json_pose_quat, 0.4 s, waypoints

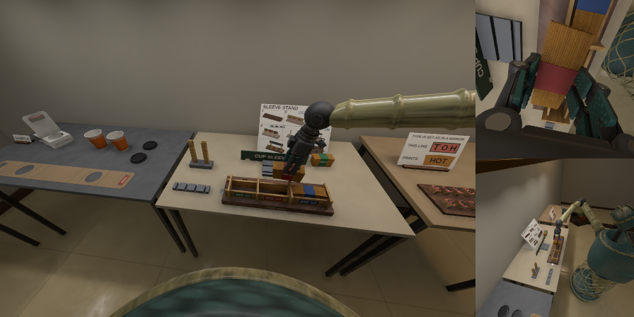R 623 -162 993, 6 17 -98, -99 15 -3, 48. Base. Camera 134 7 1443, 75 7 -66, 9 -100 0
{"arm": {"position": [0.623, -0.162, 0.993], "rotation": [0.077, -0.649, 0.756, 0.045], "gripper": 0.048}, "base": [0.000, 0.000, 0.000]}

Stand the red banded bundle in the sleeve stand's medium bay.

{"arm": {"position": [0.588, -0.116, 0.965], "rotation": [0.068, -0.693, 0.715, 0.065], "gripper": 0.043}}
